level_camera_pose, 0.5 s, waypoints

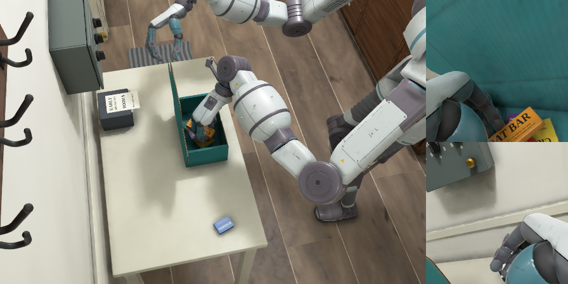R -140 1093 1021, 10 62 -78, -99 0 -12, 28, tips 22 33 153, 30 82 155, 6 83 154. L -12 1264 839, -1 100 -2, 62 2 78, 29, tips 21 -28 154, 30 -78 155, 6 -76 155. Base. Camera 1331, 1 85 53, 100 -1 0
R465773505510562422401500488028t500500500i500500500m500500500 L497816460499600498562502578029t500500500i500500500m500500500 B500500500

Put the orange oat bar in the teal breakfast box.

L497813459499600498562502578034t500503500i500497500m500497500
